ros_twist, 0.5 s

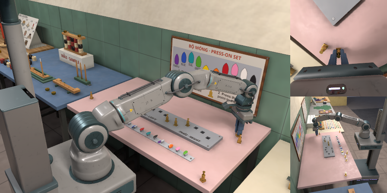R 750 -164 850, 0 0 -100, 45 89 0, 12. Base. Camera -279 -731 1581, 56 69 -45, 78 -63 1

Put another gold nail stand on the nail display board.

twist: {linear: {x: -0.096, y: 0.125, z: 0.059}, angular: {x: 0.00, y: 0.00, z: 0.49}}
gripper: {position: 0.000}
cmd_vel: {linear: {x: 0.000, y: 0.000}, angular: {z: 0.000}}
